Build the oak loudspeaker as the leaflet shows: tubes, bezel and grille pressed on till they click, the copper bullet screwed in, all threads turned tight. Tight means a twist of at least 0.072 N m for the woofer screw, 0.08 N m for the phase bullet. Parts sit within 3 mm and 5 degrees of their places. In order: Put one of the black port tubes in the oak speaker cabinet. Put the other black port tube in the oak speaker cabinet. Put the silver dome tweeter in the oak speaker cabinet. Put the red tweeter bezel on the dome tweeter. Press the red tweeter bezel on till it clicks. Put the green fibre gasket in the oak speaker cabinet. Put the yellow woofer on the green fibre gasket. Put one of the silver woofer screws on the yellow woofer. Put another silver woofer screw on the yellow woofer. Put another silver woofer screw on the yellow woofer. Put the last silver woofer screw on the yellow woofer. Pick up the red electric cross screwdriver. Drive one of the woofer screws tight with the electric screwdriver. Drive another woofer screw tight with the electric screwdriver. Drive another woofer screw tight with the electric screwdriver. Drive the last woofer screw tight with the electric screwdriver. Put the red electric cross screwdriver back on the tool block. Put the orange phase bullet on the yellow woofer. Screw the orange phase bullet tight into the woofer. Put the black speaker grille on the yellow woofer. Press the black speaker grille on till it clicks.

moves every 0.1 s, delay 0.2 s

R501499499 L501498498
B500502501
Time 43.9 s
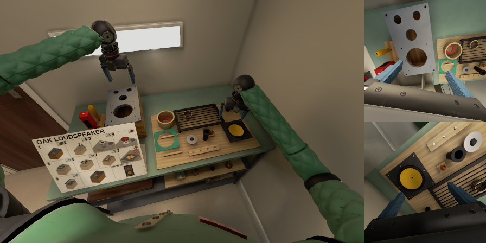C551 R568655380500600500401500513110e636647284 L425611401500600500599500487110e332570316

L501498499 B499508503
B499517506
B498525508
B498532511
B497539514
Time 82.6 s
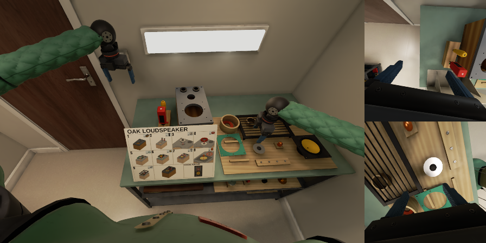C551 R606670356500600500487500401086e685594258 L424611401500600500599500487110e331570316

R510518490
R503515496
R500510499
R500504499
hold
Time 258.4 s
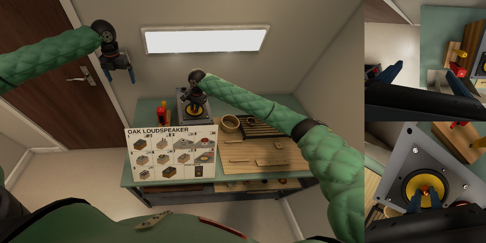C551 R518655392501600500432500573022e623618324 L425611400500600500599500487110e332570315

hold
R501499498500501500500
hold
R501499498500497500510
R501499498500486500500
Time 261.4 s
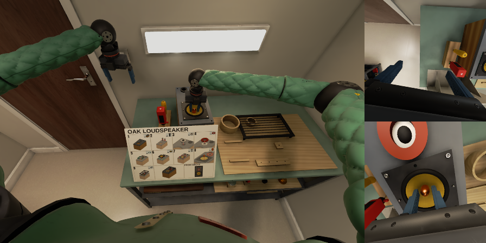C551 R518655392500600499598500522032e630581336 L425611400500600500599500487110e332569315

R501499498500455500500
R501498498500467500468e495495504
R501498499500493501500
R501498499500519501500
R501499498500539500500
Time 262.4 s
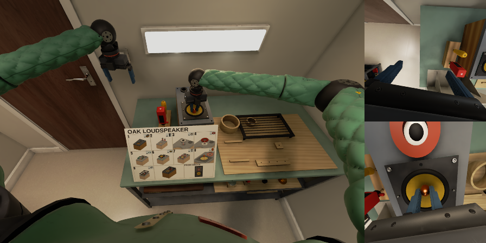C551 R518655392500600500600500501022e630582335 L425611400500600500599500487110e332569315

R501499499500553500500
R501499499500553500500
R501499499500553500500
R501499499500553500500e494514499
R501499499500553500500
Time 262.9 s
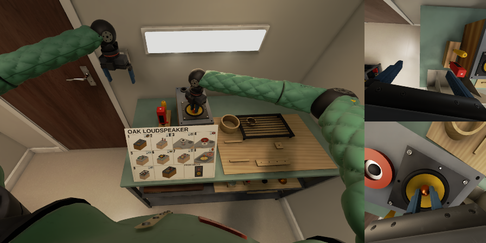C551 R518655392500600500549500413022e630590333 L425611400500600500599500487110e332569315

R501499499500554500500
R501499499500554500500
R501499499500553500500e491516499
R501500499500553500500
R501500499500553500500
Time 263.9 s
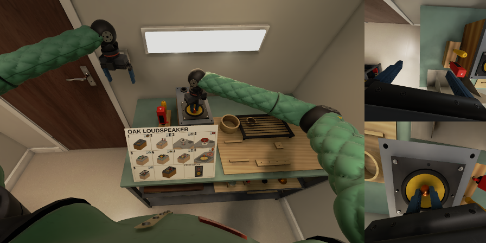C551 R518655393501600500403501477022e627606329 L425611400500600500599500487110e332570316

R501500499501555500500
R501500498500554501500
R501500498500554501500e488521495
R500500498500546500500
R501499498500536500500
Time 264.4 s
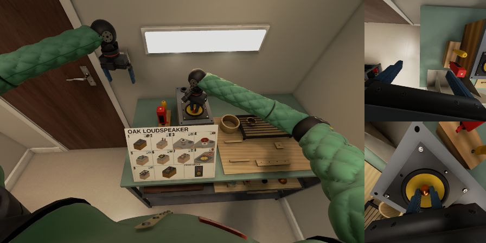C551 R518655393500600500426500567022e624616325 L425611400500600500599500487110e332569316

R501499498500521500500
hold
hold
R501499499500501500510
hold
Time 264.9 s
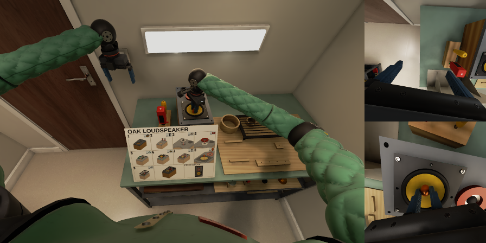C551 R518655393500600500451500587021e622620323 L425611400500600500599500487110e332569316

hold
hold
hold
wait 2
R501486498
R504475498500499500500e503479511
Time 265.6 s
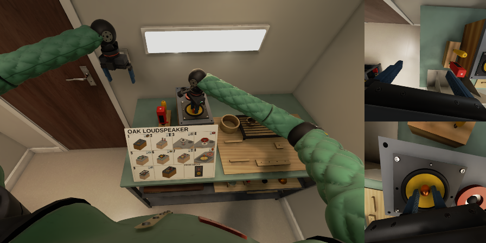C551 R518655393500600500452500588031e622620323 L425611400500600500599500487110e332569316

R516476498500495500500e517467509
R530483499500491500500e525472501
R535492498500486500500e524485493
R535495498500482500500e522489491
R532498497500481500500e520490490
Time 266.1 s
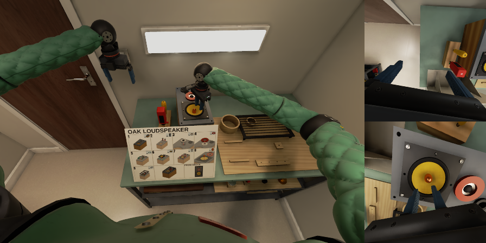C551 R529647392500600500439500579031e633609323 L425611400500600500599500487110e332570316

R531500497500481500515e519491490
R532501498500480500500
R532500498500481500500
R533500498500481500500
R533501498500480500500
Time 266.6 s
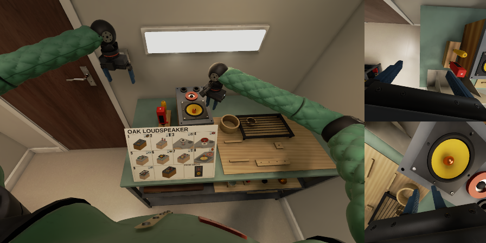C551 R544648392500600500417500556046e645604316 L425611400500600500599500487110e331570315

R532501498500480500500
R532501498500481500500
R532501498500481500500
R533501498500481500500e516490488
R533501498500481500500e515489489
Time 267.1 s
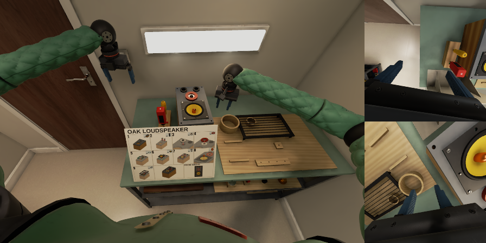C551 R562649391500600500402500520046e656599308 L424611400500600500599500487110e331570316

R532502498500480500500
R531502497500480500500
R532502498500481500500
R532502498500481500500
R532502498500481500500
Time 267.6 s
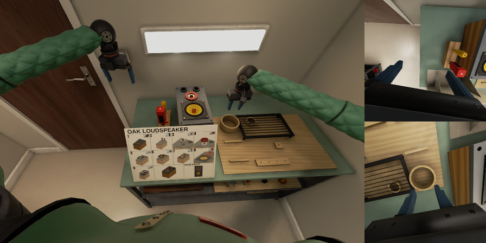C551 R577650391500600500401500488046e665593299 L424611401500600500599500487110e331569316

R533502498500481500500
R532502498500481500500
R532502498500481500500
R531502498500481500500e508492491
R532502498500480500500e508491491
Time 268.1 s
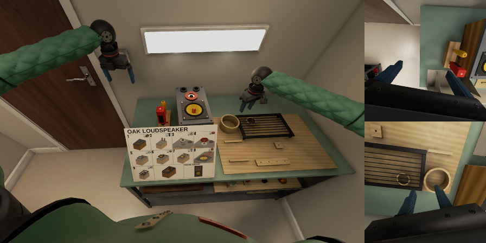C551 R595652391500600500413500451046e672590291 L424611401500600500599500487110e331570316

R532501498500480500500
R532502497500481500500
R532502497500481500500
R532502498500480500500
R531502498501481500500
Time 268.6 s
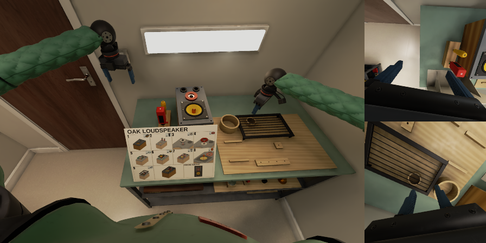C551 R611654390500600500436499423046e678585283 L424611401500600500599500487110e331570316

R532503498501481500500
R531503498500481500500
R532505498500483500500
R531508498500487500500
R523512498500493500500e500501500
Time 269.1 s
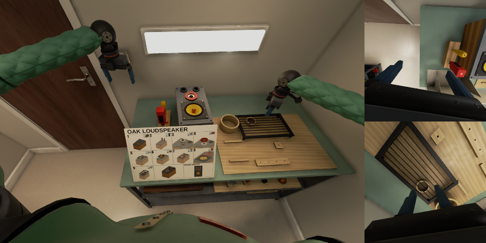C551 R626656390499600500462500408046e681583276 L424611401500600500599500487110e331570316

R513516499e498503503
R504514499
R501509499
R500504499
hold
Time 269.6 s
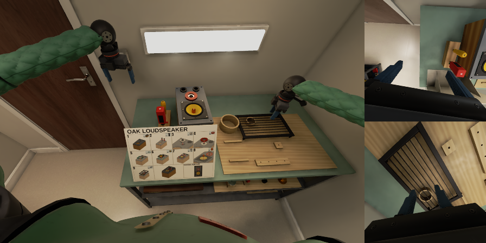C551 R633663390499600500468499405046e682583275 L424611401500600500599500487110e331570316

hold
hold
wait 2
R498499499
hold
hold
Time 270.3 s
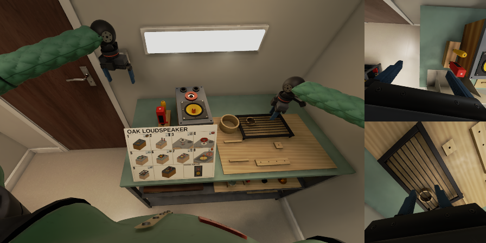C551 R632664390499600500468499405046e682584275 L424611401500600500599500487110e331570316

R500498499
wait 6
R499503499500496500500
R499507499500492500500
R498512499501488500500
R498515500501486500500
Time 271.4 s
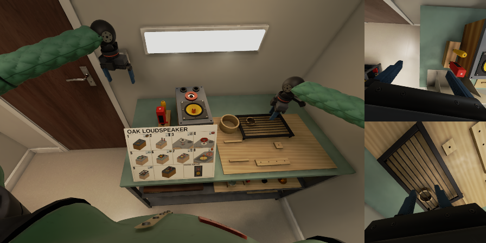C551 R632665390499600500471499404046e682584275 L424611401500600500599500487110e331570316

R498517500500484499500
R498517500500483499500
R498516500501485500500
R498517499501488500500
R499520499500493500500
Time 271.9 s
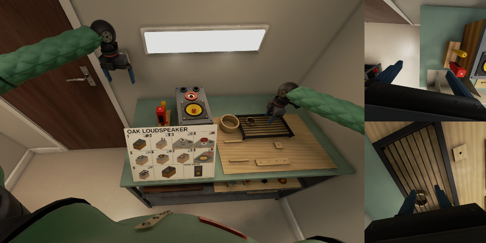C551 R631674390500600500498500400046e680588277 L424611401500600500599500487110e331570316

R499523499
R499522499
R500518499
R500512499e494506508
R500507499e494504510
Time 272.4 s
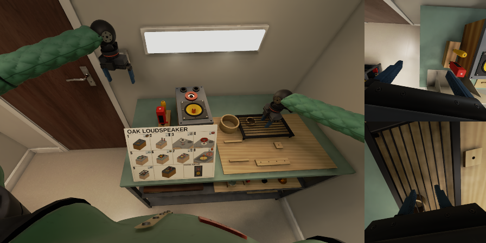C551 R631685390500600500507500400046e678592278 L424611401500600500599500487110e331570316

R500502499
hold
R500499499
R500499499500500500460
R500499499500500500460
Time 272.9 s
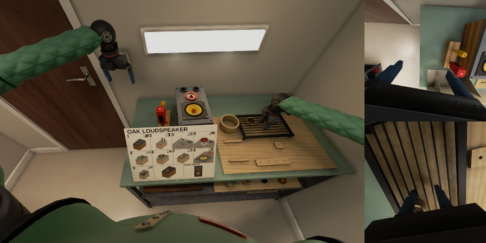C551 R631688390500600500506500400046e678592279 L424611401500600500599500487110e331570316

R500498499500500500460
R500498499500500500490
R500498499500500500490
R500498499500500500490
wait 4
R499486499
R498474500
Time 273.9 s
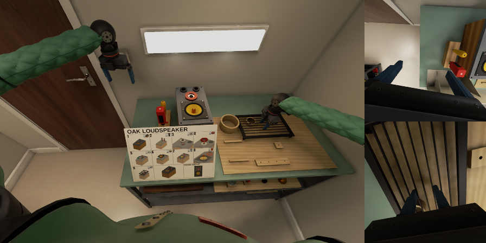C551 R631688390500600500506500400040e678592279 L424611401500600500599500487110e331570316

R491462504500501500500
R482458507500504500500
R470458513500510501500
R464464515500515500500e486498528
R460468518500518500500e483499532
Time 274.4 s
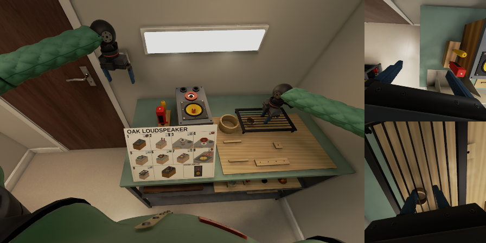C551 R622670394500600500496500400040e678588281 L424611401500600500599500487110e330570316

R460468518500519500500
R460469517500518500500
R459469517500518500500
R459469516500519500500
R459469515500519500500
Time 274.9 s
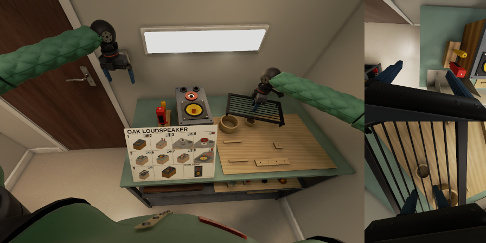C551 R603656402500600500466500406040e670587295 L424611400500600500599500487110e331569315

R459471513501518500500e476499532
R456474511501518501500e474499533
R453480509500518501500e471502533
R451488507500518500500e468508532
R448492505500519500500e466509532
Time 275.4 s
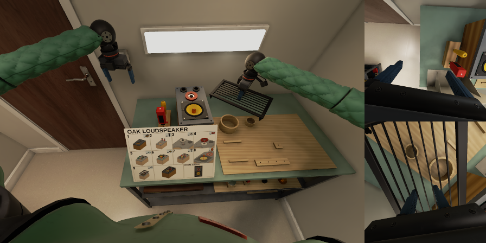C551 R581643409500600500436500423040e659587309 L424611400500600500599500487110e331569315

R449495503500518500500e467508529
R449495501500518501500
R449496499500518501500
R450496497501518500500
R448496495501519500500
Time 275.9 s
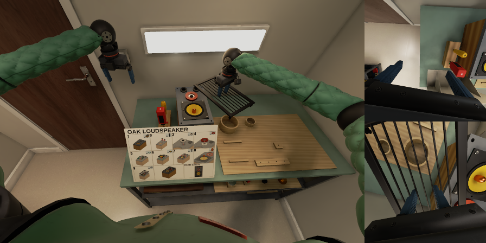C551 R554641411500600500414500449040e644591322 L425611400500600500599500487110e331569315

R448496494500519500500e462510523
R448497493500518501500e462509522
R452498493500516501500e463509520
R458501492500514500500e465510517
R467504494500509500500
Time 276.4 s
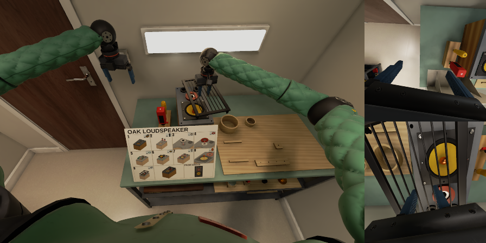C551 R524640409500600500401500484040e628595332 L425611400500600500599500487110e332569315

R479507496
R490508497
R498506498
hold
hold
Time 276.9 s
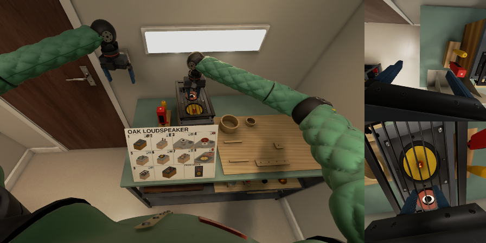C551 R516644407500600500401500489040e620599335 L425611400500600500599500487110e332569315

R501498499500501500500
hold
hold
hold
hold
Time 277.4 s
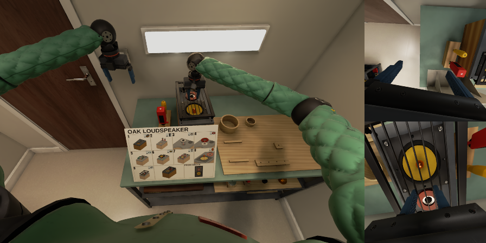C551 R516644407500600500401500490040e620599335 L425611400500600500599500487110e332569315

R502497498
R503497498
hold
hold
hold
hold
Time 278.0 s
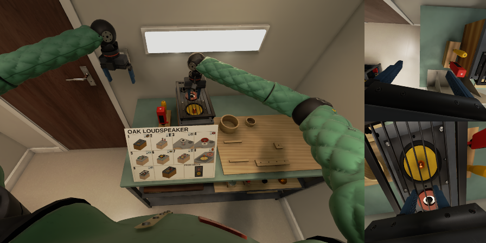C551 R517644407500600500401500490040e621599335 L425611400500600500599500487110e332569315

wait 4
R501499499
R500501499
R500502498
R501502498
R501502498
R501503498
R500503498
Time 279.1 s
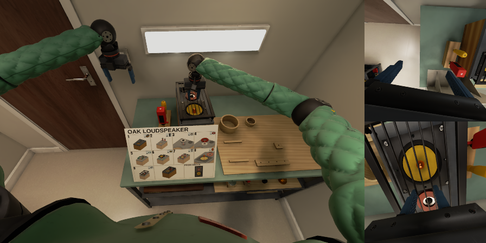C551 R517646407500600500401500490040e621600334 L425611400500600500599500487110e332569315

R501503499
R501502499
R501503499
R500503498
R500503498
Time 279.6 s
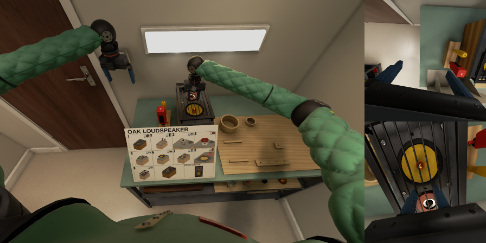C551 R517649407500600500401500490040e620601334 L425611400500600500599500487110e332569315

R501502498
R501502498
R501502498
hold
hold
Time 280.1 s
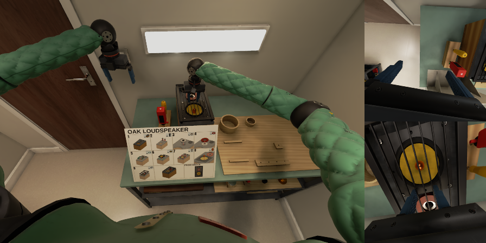C551 R516651407500600500401500490040e620602334 L425611400500600500599500487110e332569315

R501498499
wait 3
R501498498500500500510
R501498498500500500506
hold
hold
R501498499
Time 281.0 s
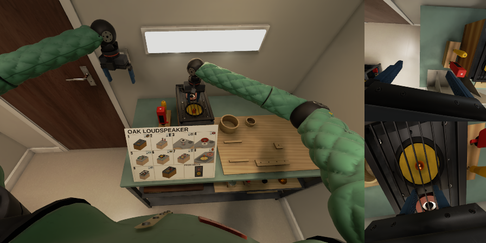C551 R516651407500600500401500490046e620602334 L425611400500600500599500487110e332569315

R501495499
R501491499
R501489499
R501490499
R501493498
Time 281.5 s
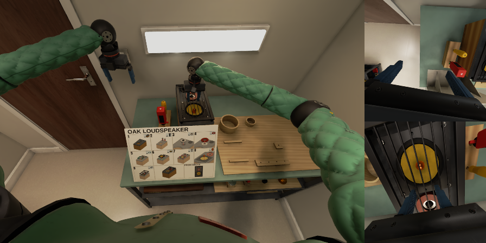C551 R517648407500600500401500490046e620601334 L425611400500600500599500487110e332569315

hold
hold
R500499499500500500481
hold
hold
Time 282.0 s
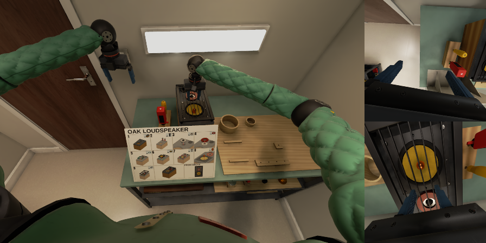C551 R517647407500600500401500490041e620601334 L425611400500600500599500487110e332569315

hold
R501500499
R501504499
R501508498
R501509498
R501511498
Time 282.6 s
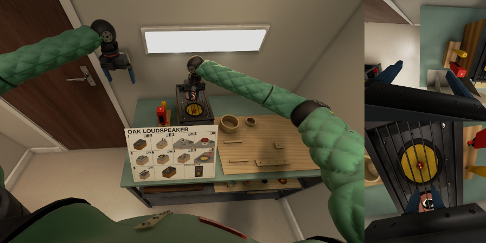C551 R516648407500600500401500490027e620602334 L425611400500600500599500487110e332569315

R501514498
R501515498
R501516498
R501517498
hold
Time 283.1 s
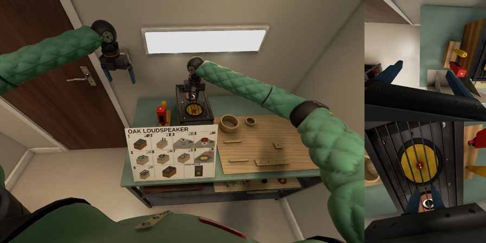C551 R516648409500600501401500490027e620602336 L425611401500600500599500487110e332570317

hold
R501505498
R501491497
R501471494e500488505
R500452487e502480507
R499450476e504482505
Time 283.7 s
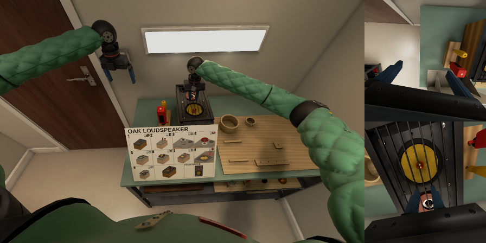C551 R516646407500600500401500490027e620600335 L425611401500600500599500487110e332570316

R498459468500500500540e504489502
R498471471500500500540e503492501
R498481478500500500540e503487503
R499490486499500500540e503484504
R500493491e501486504
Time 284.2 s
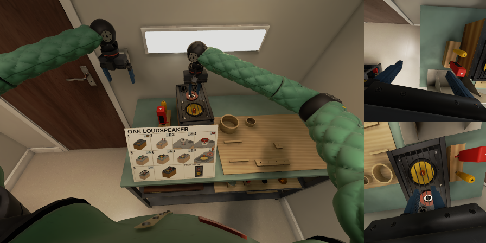C551 R515626396500600501401500490051e625592336 L425610400500600500599500487110e332570316

Re499492503
hold
R501498497
hold
hold
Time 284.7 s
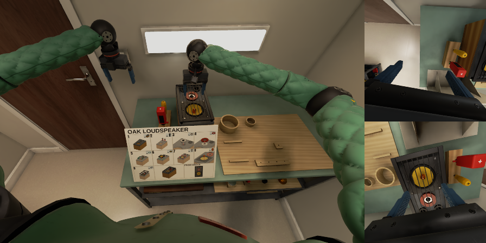C551 R515624392500600500401500490080e627588336 L425611400500600500599500487110e332569315

hold
hold
hold
R500499499
hold
hold
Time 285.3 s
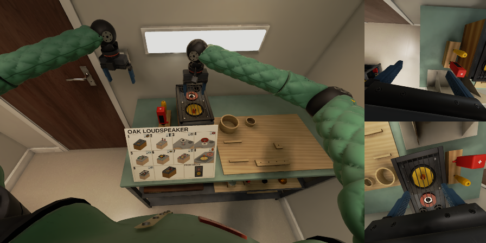C551 R515624392500600500401500490080e627588336 L425611400500600500599500487110e332569315

hold
hold
hold
hold
hold
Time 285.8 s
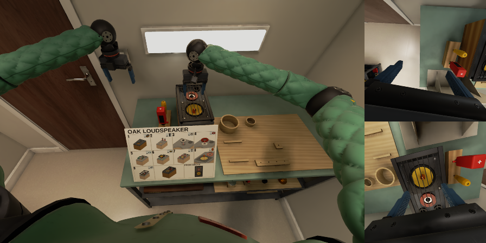C551 R515624392500600500401500490080e627588336 L425611400500600500599500487110e332569315

hold
hold
hold
hold
hold
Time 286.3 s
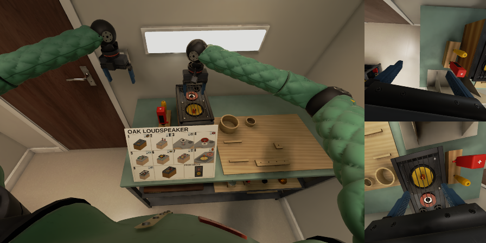C551 R515624392500600500401500490080e627588336 L425611400500600500599500487110e332569315

done
